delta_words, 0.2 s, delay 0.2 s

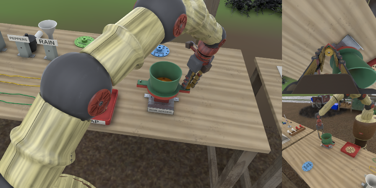R 245 716 791, -12 98 17, -80 1 -59, 30. Camera 829, 4 71 71, 100 -5 0

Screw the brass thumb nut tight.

R up 1 near 2 cw 23 close 30
